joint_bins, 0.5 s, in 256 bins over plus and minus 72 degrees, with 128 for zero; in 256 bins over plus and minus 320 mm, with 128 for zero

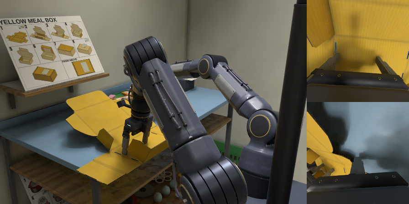R joints 18 59 -11 38 21 89 -26, 618 -335 846, 0 55 -84, 0 -84 -55, 0. L joints -33 55 5 81 -34 53 57, 504 -79 836, 18 0 -98, 1 -100 0, 110. Torso joints 428. Base. Camera -161 714 1346, 56 -77 -31, -80 -59 1

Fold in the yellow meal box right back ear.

137 116 141 160 145 116 117 1 128 128 128 128 128 128 128 254 128 128 128 128
